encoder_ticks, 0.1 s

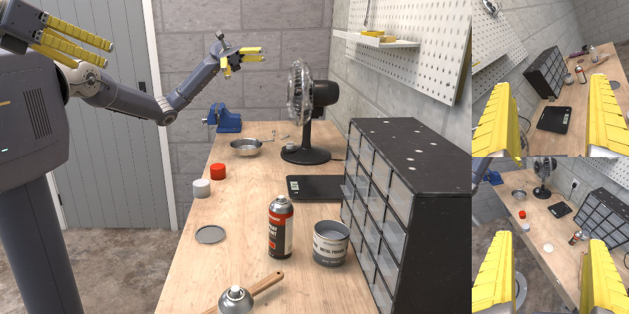R joints 87 28 -32 141 -124 107 8, 380 -23 487, 36 77 -52, 92 -38 8, 107. L joints 1 60 45 100 -81 88 -88, 470 555 402, 68 -73 -7, -70 -62 -36, 110. Camera 878 -536 553, -35 85 -39, 93 37 -3
3033,2372,1688,3655,632,3264,2137,107,2061,2726,2555,3191,1124,3046,1047,110

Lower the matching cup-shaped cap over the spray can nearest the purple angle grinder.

3041,2317,1594,3648,549,3263,2177,103,2061,2726,2555,3191,1124,3046,1047,110
